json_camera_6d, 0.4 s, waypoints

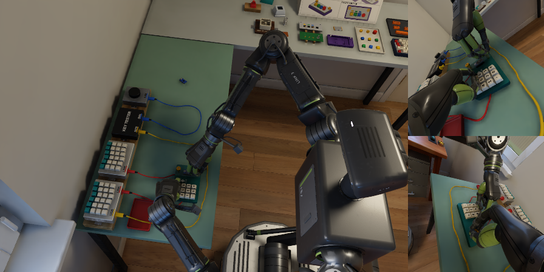R -17 129 1221, -6 59 81, -76 49 -42, 0, tips 20 41 122, 22 54 123, 5 60 124, -10 42 56, -22 41 51. L -110 219 1198, -4 46 89, -6 89 -46, 0, tips 33 -78 94, 29 -110 122, 6 -40 64, -10 -38 59, -22 -38 55. Base. Camera 1140, 4 -55 -84
{"right": {"position": [-0.017, 0.129, 1.221], "rotation": [0.642, 0.640, -0.422, -0.764, 0.493, -0.415], "gripper": 0.000, "thumb": [0.020, 0.041, 0.122], "index": [0.022, 0.054, 0.123], "middle": [0.005, 0.060, 0.124], "ring": [-0.010, 0.042, 0.056], "little": [-0.022, 0.041, 0.051]}, "left": {"position": [-0.110, 0.219, 1.198], "rotation": [0.998, 0.069, 0.004, -0.060, 0.887, -0.458], "gripper": 0.000, "thumb": [0.033, -0.078, 0.094], "index": [0.029, -0.110, 0.122], "middle": [0.006, -0.040, 0.064], "ring": [-0.010, -0.038, 0.059], "little": [-0.022, -0.038, 0.055]}, "base": [0.000, 0.000, 0.000]}

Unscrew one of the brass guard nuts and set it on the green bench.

{"right": {"position": [-0.020, 0.126, 1.221], "rotation": [0.803, 0.508, -0.313, -0.593, 0.626, -0.506], "gripper": 0.000, "thumb": [0.017, 0.047, 0.120], "index": [0.023, 0.053, 0.123], "middle": [0.005, 0.054, 0.123], "ring": [-0.010, 0.043, 0.056], "little": [-0.022, 0.041, 0.051]}, "left": {"position": [-0.110, 0.227, 1.204], "rotation": [0.998, 0.070, 0.005, -0.058, 0.867, -0.494], "gripper": 0.000, "thumb": [0.033, -0.079, 0.094], "index": [0.027, -0.099, 0.125], "middle": [0.006, -0.040, 0.064], "ring": [-0.010, -0.038, 0.059], "little": [-0.022, -0.038, 0.054]}, "base": [0.000, 0.000, 0.000]}
